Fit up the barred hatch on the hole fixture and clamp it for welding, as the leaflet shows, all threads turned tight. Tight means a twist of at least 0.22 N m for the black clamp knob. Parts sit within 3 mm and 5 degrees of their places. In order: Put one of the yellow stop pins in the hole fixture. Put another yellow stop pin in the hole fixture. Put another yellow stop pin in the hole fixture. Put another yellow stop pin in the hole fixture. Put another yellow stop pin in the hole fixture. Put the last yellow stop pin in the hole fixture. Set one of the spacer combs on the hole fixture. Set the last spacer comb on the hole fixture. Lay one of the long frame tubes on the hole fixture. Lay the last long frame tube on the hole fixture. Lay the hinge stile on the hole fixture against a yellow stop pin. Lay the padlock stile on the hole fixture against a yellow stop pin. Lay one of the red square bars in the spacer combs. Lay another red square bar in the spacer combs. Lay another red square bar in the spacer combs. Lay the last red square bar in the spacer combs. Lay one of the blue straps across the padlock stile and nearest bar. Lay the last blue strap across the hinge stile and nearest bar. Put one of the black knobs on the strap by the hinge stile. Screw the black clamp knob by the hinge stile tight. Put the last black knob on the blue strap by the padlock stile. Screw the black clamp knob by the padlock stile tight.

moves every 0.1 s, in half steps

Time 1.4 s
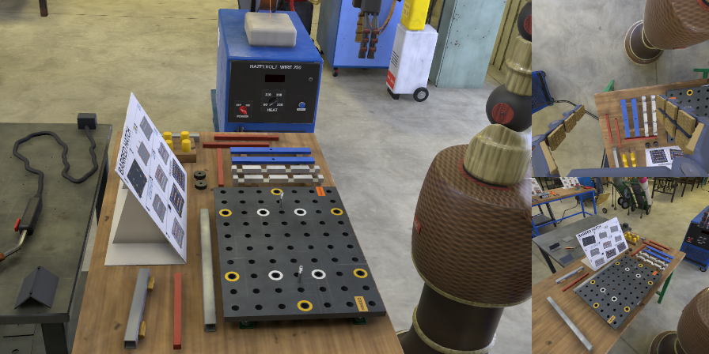C531 R581641671499600500503500400132e653536603

R503496498
B502498501
B508494503
B516489505
B524484508
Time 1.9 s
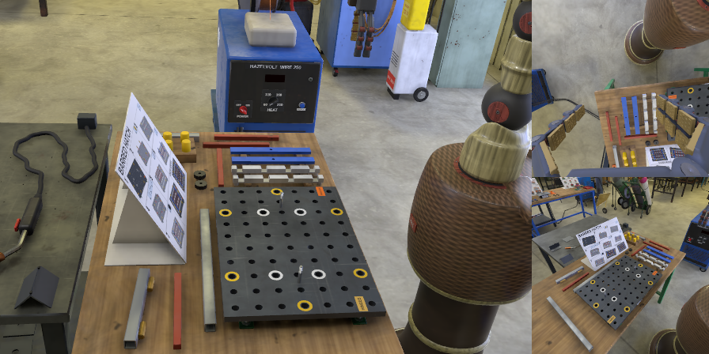C531 R576641672499600500504500400132e649536605

B530480510
R497500502 B535476512
B539474513
B541472513
B541472513
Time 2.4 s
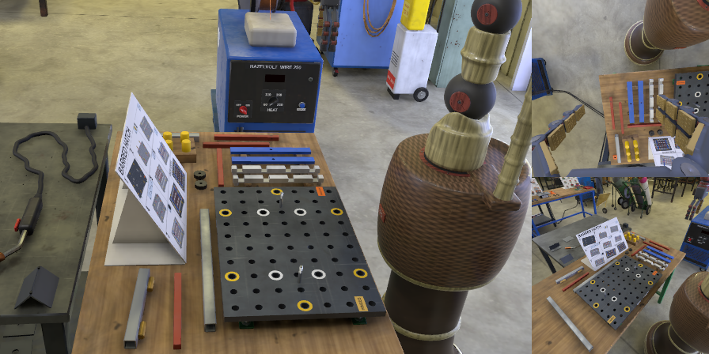C531 R550641681500600500509500400132e629536616

B540473513
B536475512
B531479511
B526483509
B519487506
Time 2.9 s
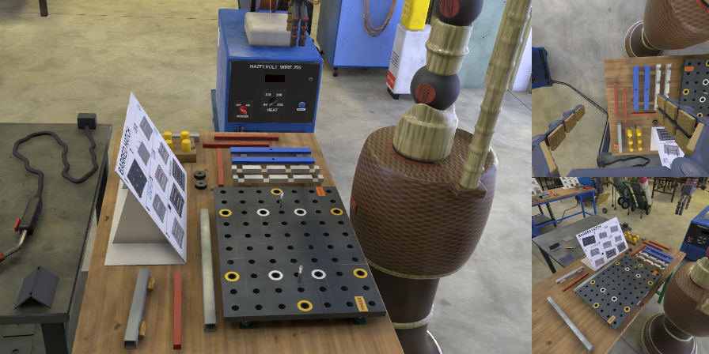C531 R529641687500600500513500401132e610535625

B510493503
hold
hold
hold
hold
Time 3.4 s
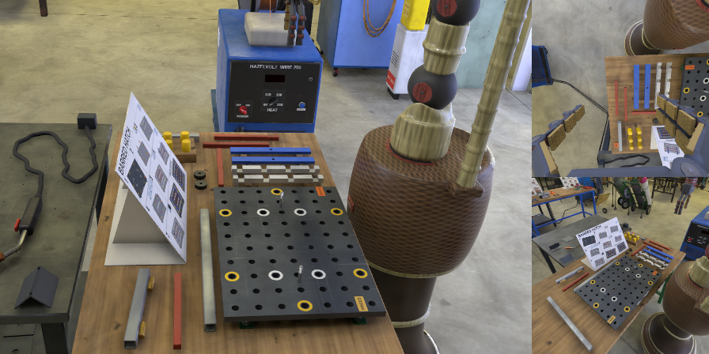C531 R528641687499600500513500401132e607535627

hold
R496500498500500500460
R495502493500500500460
R480514485500500500460
R459530477501498502500
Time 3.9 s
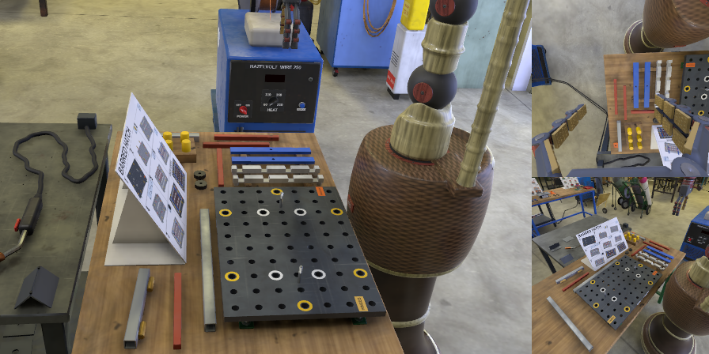C531 R524644685500600500513500401124e604536628

R439546469501498502460
R427556463500498500460
R423560461500498500460
R422560462500498503460
R423560461500498503460
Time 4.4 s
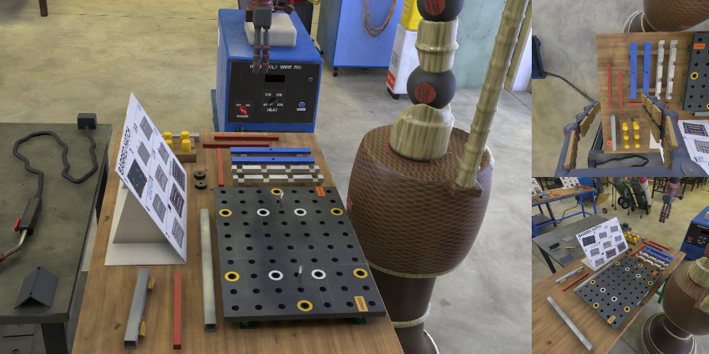C531 R503660676500600500515500401079e588542633

R423558461500498503460
R422560459500496503464
R421560461
R421560461
R422560462501498502500
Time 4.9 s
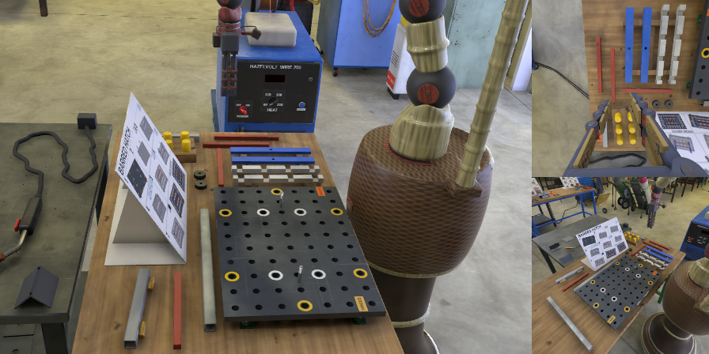C531 R481678665501600500517500401039e568552635

R426560461
R427558463500498503500
R431558465500498503500
R435558467500498503500
R440558471500498503500
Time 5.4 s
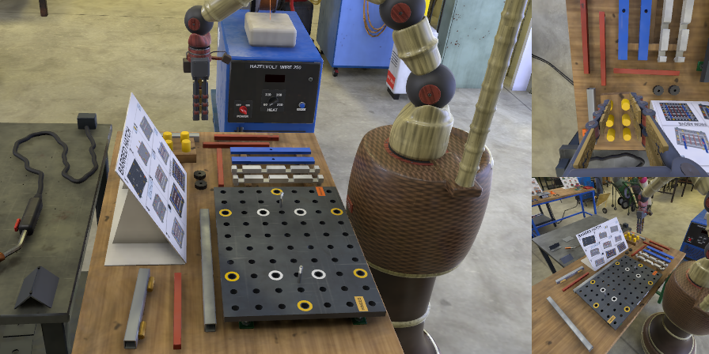C531 R461695656501600500519500402039e549566634

R444556473500498503500
R458554478
R471546484
R487528492
R495512496
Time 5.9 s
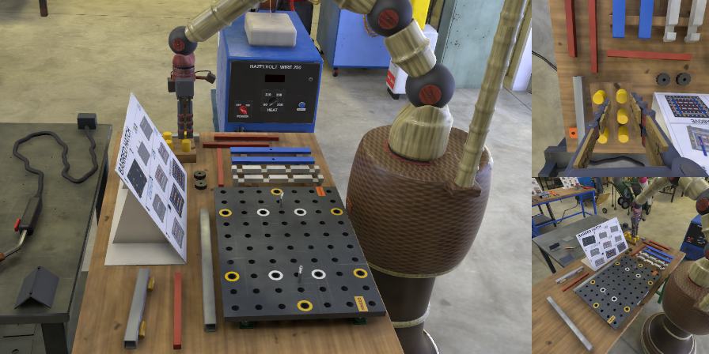C531 R452707652501600500519500402039e538578633

hold
hold
hold
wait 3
R504494499
hold
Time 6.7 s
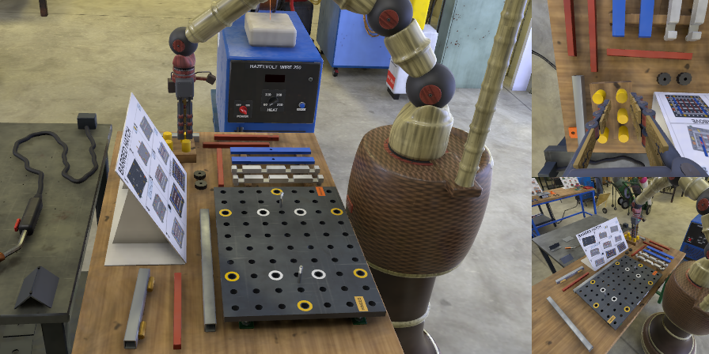C531 R452708652500600500519500402039e538578633

R503494498
hold
hold
R503500498
R505506497
R507518493
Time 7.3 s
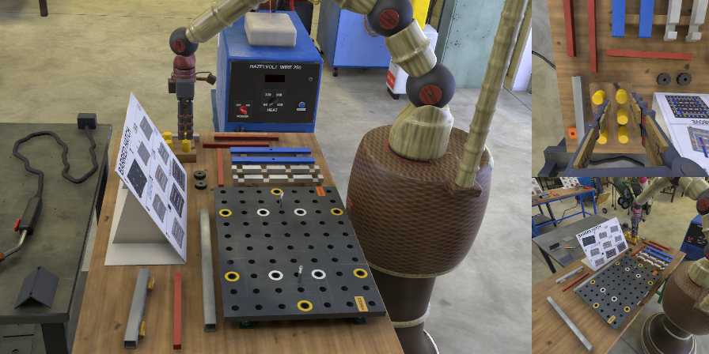C531 R453708652500600500519500402039e538578633

R507530493500498500500
R507536495
R503536498
R502524499
R502510499
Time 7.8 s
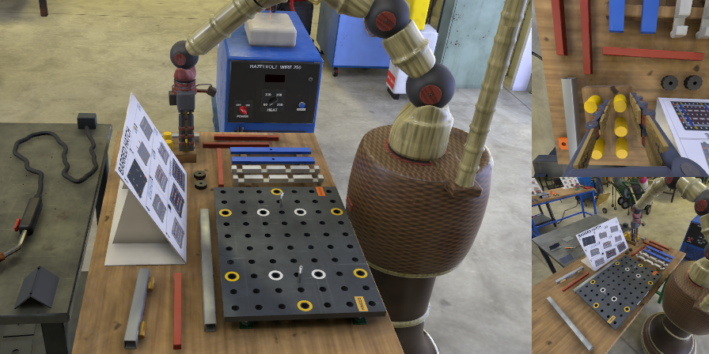C531 R453718651500600500520500402039e535583634

hold
hold
R503496498500500500461
hold
hold
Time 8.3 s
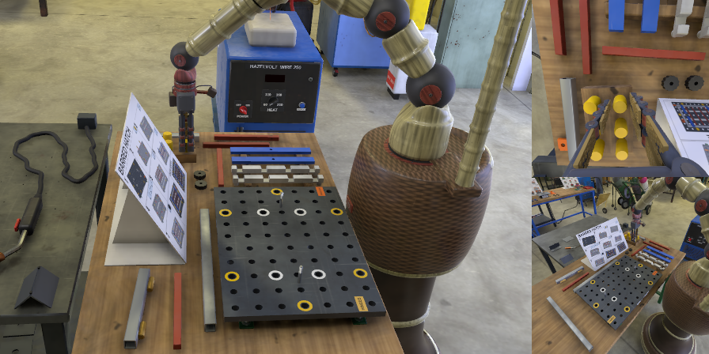C531 R453718651500600500520500402039e535583634

hold
hold
hold
hold
hold
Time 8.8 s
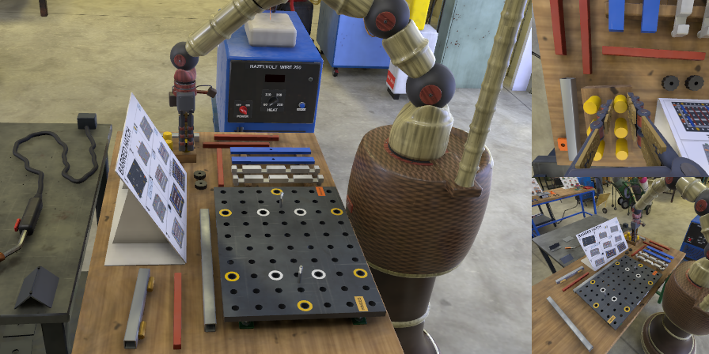C531 R453718651500600500520500402027e535583634

hold
hold
hold
hold
R503490498
R503484498
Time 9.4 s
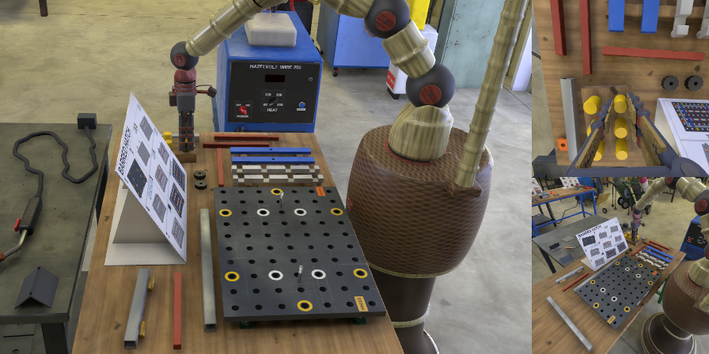C531 R453718651500600500520500402026e535583634

R502464499
R504446495
R512440472
R526446443
R536460419
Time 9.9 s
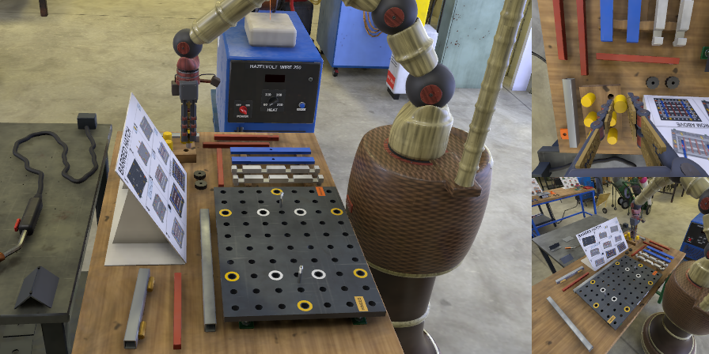C531 R457705643500600500520500402026e540575630

R541474405
R543486398
R543492398
R543494398
R544496400
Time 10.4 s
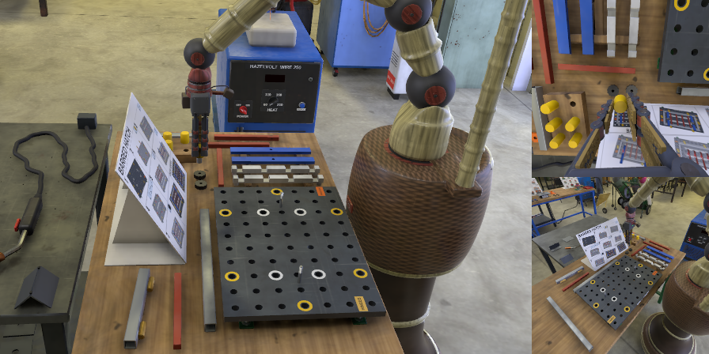C531 R468703615500600500520500402026e548566616

R544496400
R543496398500502500500
R543496401
R543496401
R541496405
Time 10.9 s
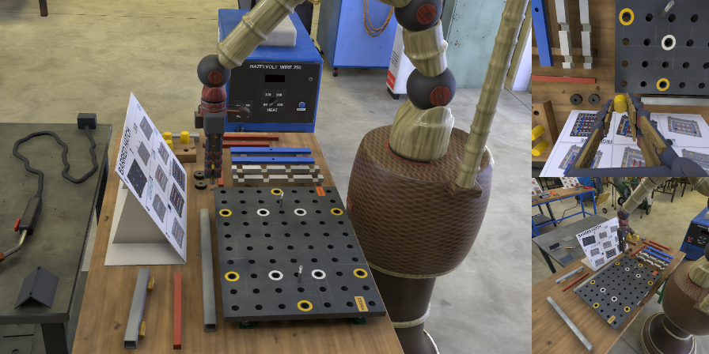C531 R480704587500600501519501402026e555562603

R540496408
R538496415
R535498421
R528500439
R520500456
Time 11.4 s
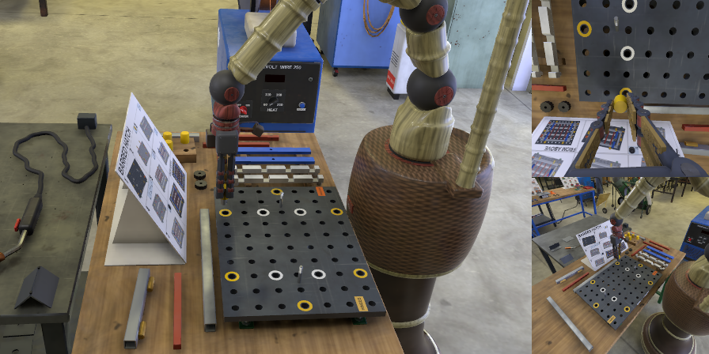C531 R489704566500600501519501402026e559561592

R511500478
R505500494
hold
hold
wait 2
R501496502
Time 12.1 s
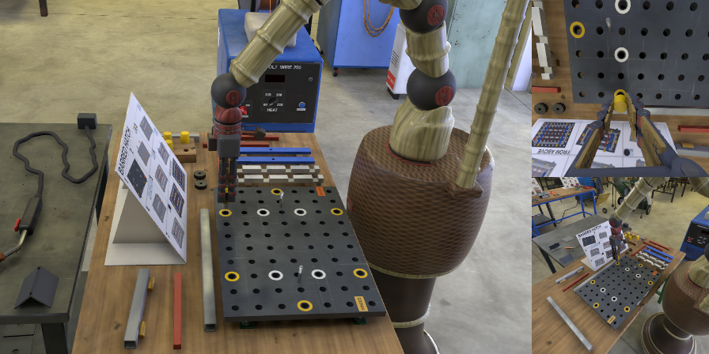C531 R490705564500600500519500402026e560561590

hold
R499496506
hold
hold
hold
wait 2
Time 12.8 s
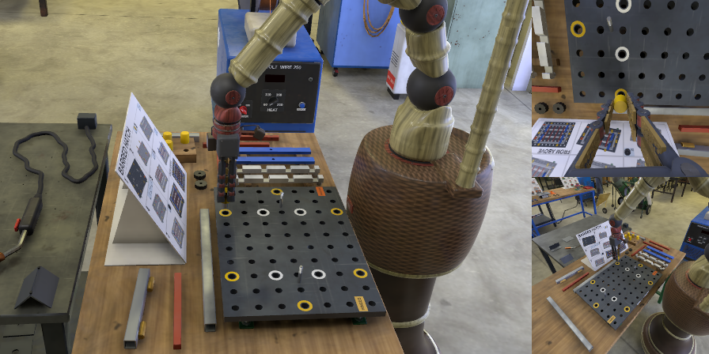C531 R489705564500600500519500402026e559561591

hold
R502496503
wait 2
R503498500
R503500500
R503508500498500501500
R503516500
R504520502498500501500
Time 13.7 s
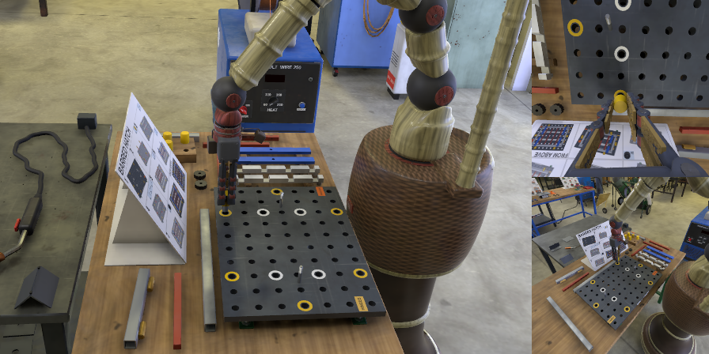C531 R490708564500600500519500402026e558562590

R501522502
R502522503
R501520502
R501510502
R501504502
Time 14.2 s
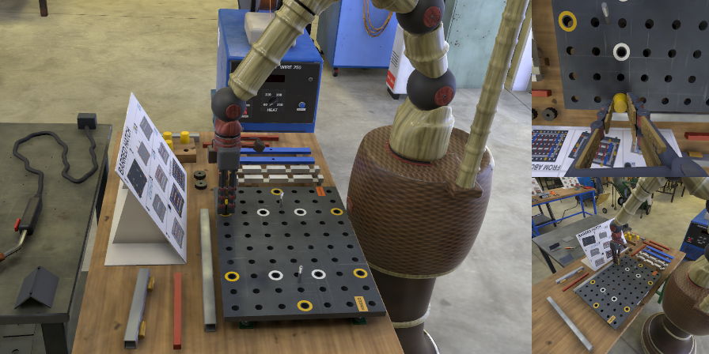C531 R490714564500600499519499402026e555565589

hold
hold
R501498502500500500512
hold
hold
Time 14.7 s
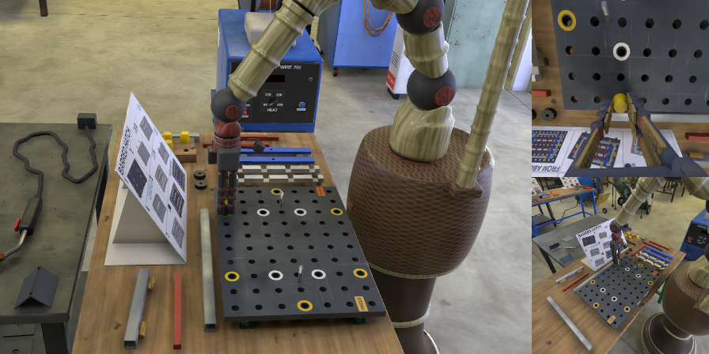C531 R489714564500600499519499402029e555566589

hold
hold
hold
R502496503
R502492503
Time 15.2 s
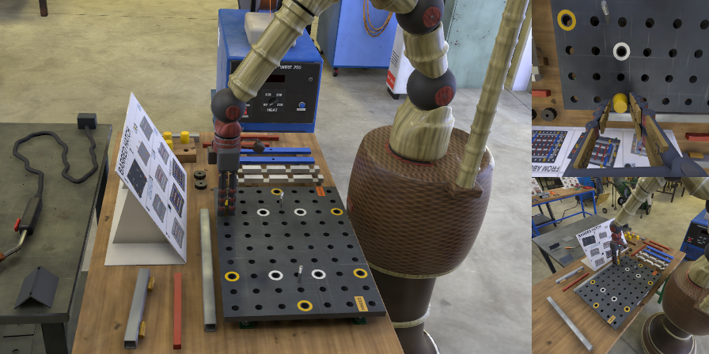C531 R490714564500600499519499402039e555566589

R502486503
R502474503
R501462504
R499458520
R496464542
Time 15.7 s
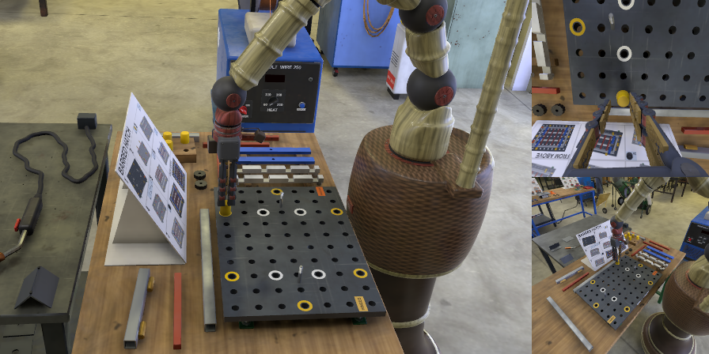C531 R489707567500600499519499402039e559562591

R490478569
R485488589
R483496600
R478496601
R472496598
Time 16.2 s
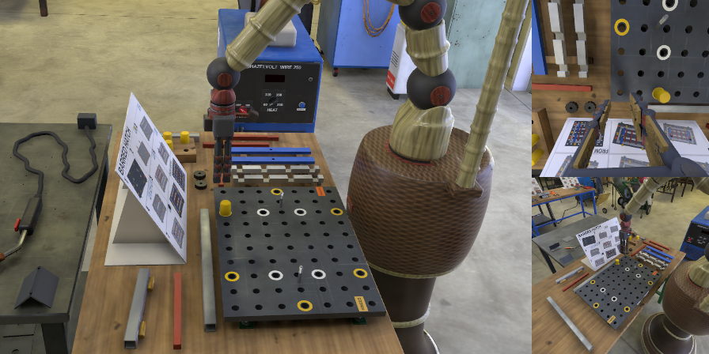C531 R484705591500600499519499402039e558560603

R464496599
R458498596
R451496593
R446498590
R444498586
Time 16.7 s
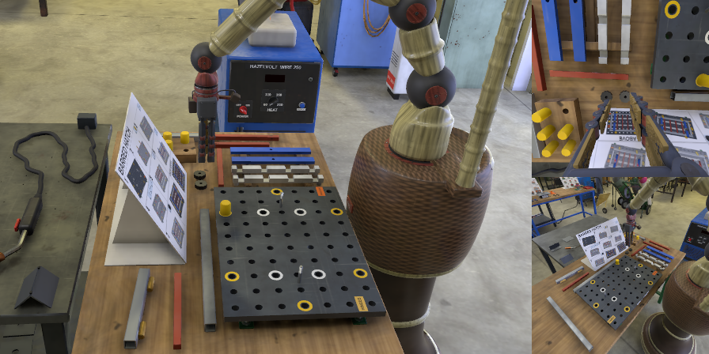C531 R470705616500600499520499402039e550565615

R438496583
R434496581
R432496577503498500500
R430498574
R431498568
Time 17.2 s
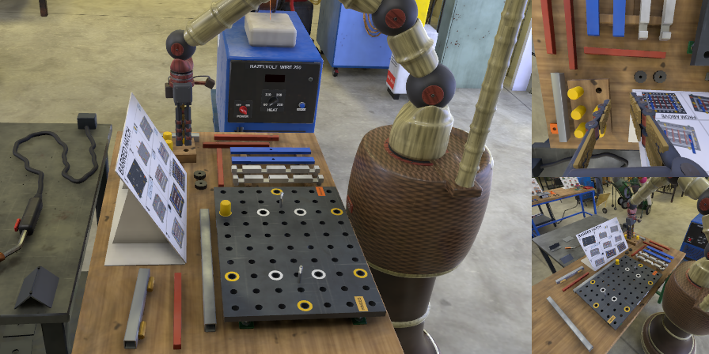C531 R451705638501600500520499402039e539575625

R436500562
R447504550
R462510537
R479508519
R493504505
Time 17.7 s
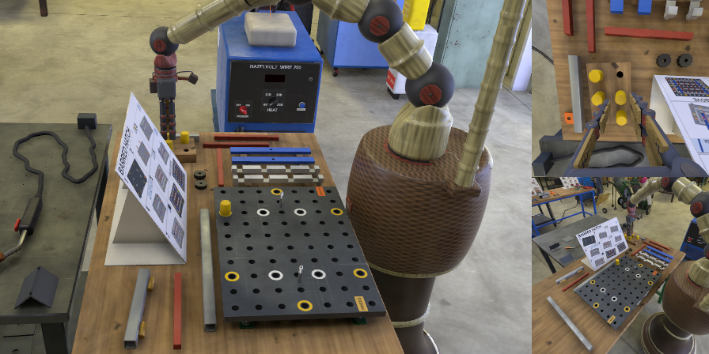C531 R440708649501600500520499402039e531587632

hold
hold
hold
hold
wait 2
R503496498
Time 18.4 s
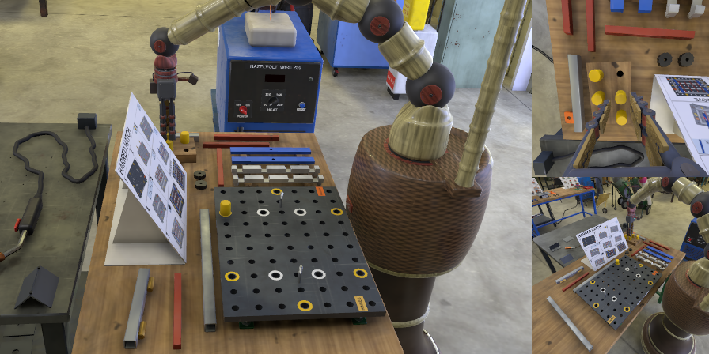C531 R440708648500600500520500402039e531587632

R504496495
hold
R505494497
hold
R503496498
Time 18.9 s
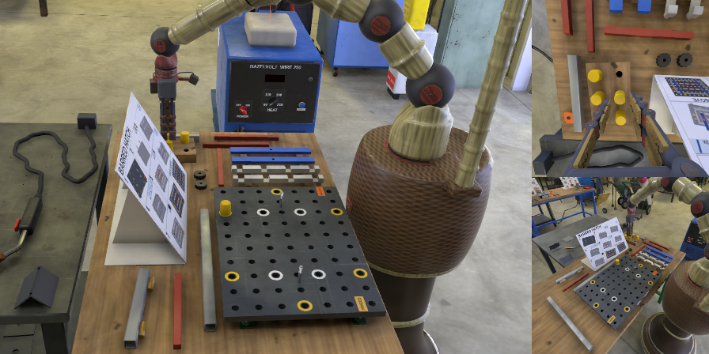C531 R440708648500600500520500402039e531586632

hold
R502502499
R502508499
R503520498
R503530498
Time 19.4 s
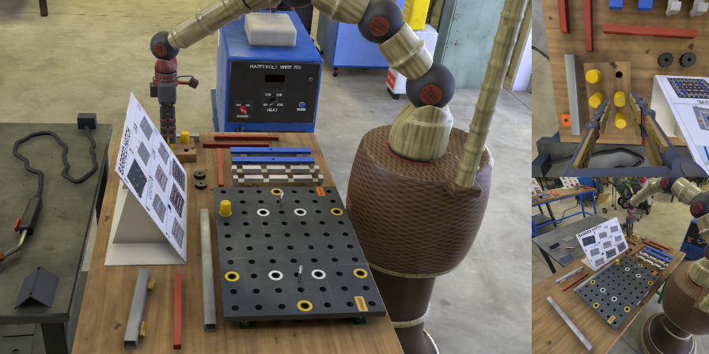C531 R440712648500600500520500402039e530588632

R503534498
R503530498
R503518498
R503506498
R504500499
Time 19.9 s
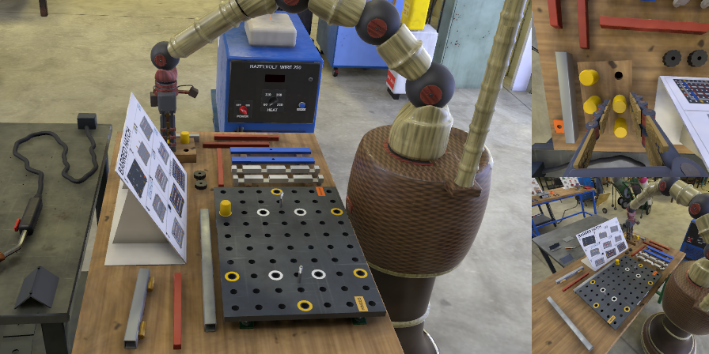C531 R440718648500600500520500402039e528592632

hold
R502496499
R502496499500500500462
hold
hold
hold
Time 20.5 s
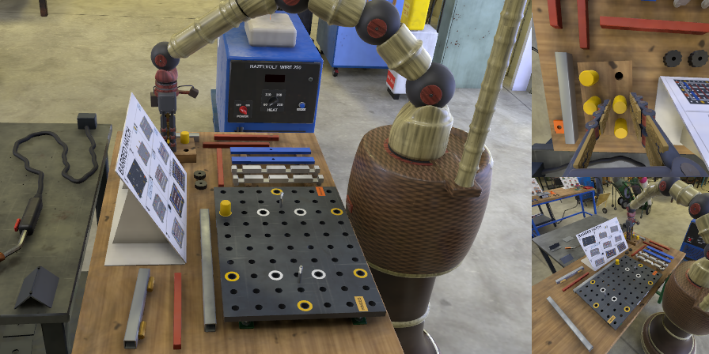C531 R440718648500600500520500402038e528592632

hold
hold
hold
hold
hold
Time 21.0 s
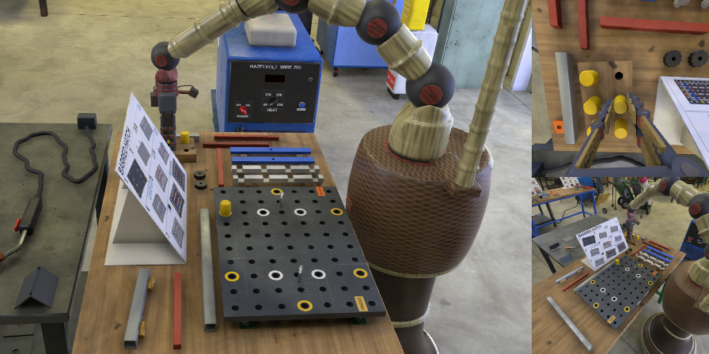C531 R440718648500600500520500402027e528592632

hold
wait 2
R503492498
R503484498
R500466497
R504448495
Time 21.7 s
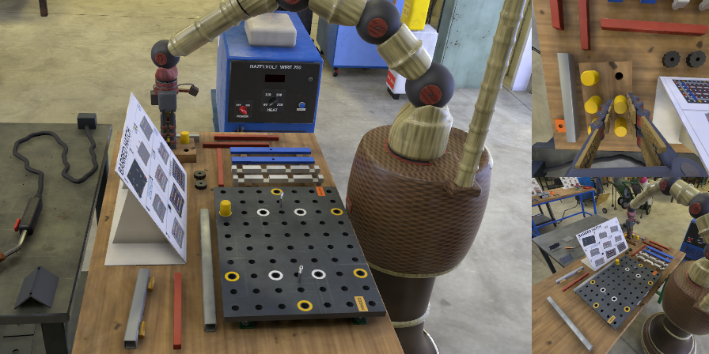C531 R440716648500600500520500402026e529590632

R523440484
R547446469
R568458457
R581472448
R589484442
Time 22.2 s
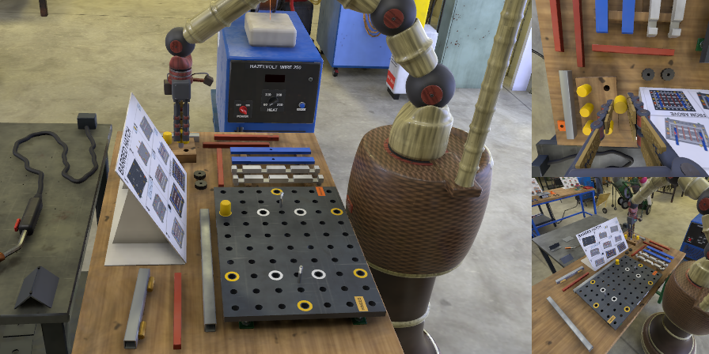C531 R453704639499600500520500402026e540574627

R589490439
R589494442
R589496442
R591496441
R591496441499502498500
